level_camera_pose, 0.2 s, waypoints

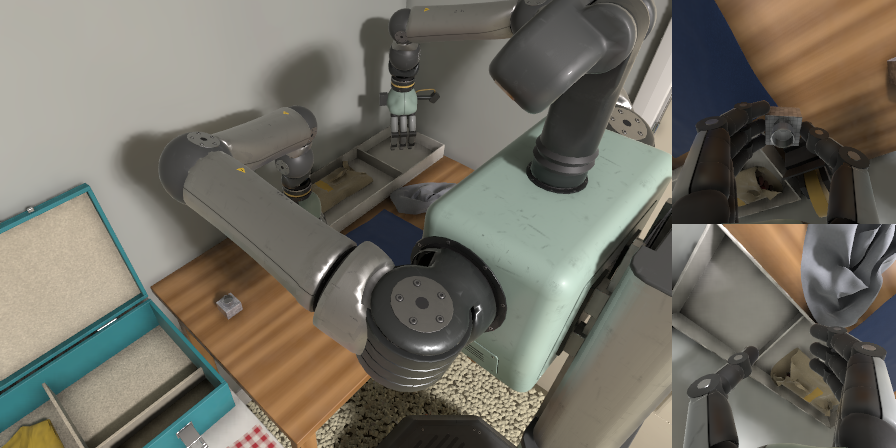R 154 747 1123, 1 100 -1, 7 -1 -100, 59, tips 0 -39 145, 23 38 146, 0 38 146, -23 38 146. L -95 794 770, 0 100 -1, -98 0 -22, 35, tips 0 26 144, 23 -25 146, 0 -27 146, -23 -27 146. Base. Camera 886, -2 69 72, 100 3 0
R538687531501600499507499400059t500500500i500500500m500500500r500500500 L476698443500600499402500478035t500500500i500500500m500500500r500500500 B500500500

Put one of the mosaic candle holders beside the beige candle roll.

L480698448500600499406499465021t500488497i500504499m500508498r500507498
